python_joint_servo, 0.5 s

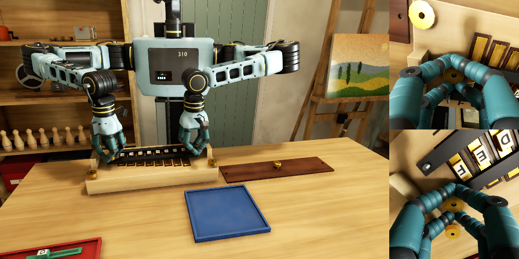R joints 96 49 -100 109 91 -83 -5, 450 -182 81, 0 0 -100, 43 90 0, 0, tips 20 -3 130, 19 4 130, -19 3 130, -19 -2 129. L joints 98 32 -103 111 -86 79 6, 411 71 80, 0 0 -100, 32 -95 0, 0, tips 19 0 129, 19 -7 131, -19 -4 131, -19 7 131. Torso joints 636. Base. Camera 1083 46 442, -92 4 -40, 4 100 1
right.servo_j([1.667, 0.864, -1.750, 1.907, 1.591, -1.452, -0.086])
right.gripper.move(0.000)
right.move_thumb(0.020, -0.003, 0.130)
right.move_index(0.019, 0.004, 0.130)
right.move_middle(-0.019, 0.003, 0.130)
right.move_ring(-0.019, -0.002, 0.129)
left.servo_j([1.717, 0.559, -1.795, 1.930, -1.505, 1.387, 0.107])
left.gripper.move(0.000)
left.move_thumb(0.019, 0.000, 0.129)
left.move_index(0.019, -0.007, 0.131)
left.move_middle(-0.019, -0.004, 0.131)
left.move_ring(-0.019, 0.007, 0.131)
torso.move(0.636)
base.move(0.000, 0.000, 0.000)

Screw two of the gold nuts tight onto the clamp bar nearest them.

right.servo_j([1.682, 0.861, -1.768, 1.909, 1.595, -1.441, 1.250])
right.move_thumb(0.019, 0.012, 0.122)
right.move_index(0.019, -0.018, 0.117)
right.move_middle(-0.019, -0.018, 0.117)
right.move_ring(-0.019, 0.018, 0.116)
left.servo_j([1.696, 0.561, -1.773, 1.926, -1.513, 1.403, -1.223])
left.move_thumb(0.018, -0.012, 0.122)
left.move_index(0.019, 0.018, 0.116)
left.move_middle(-0.019, 0.021, 0.115)
left.move_ring(-0.019, -0.017, 0.116)
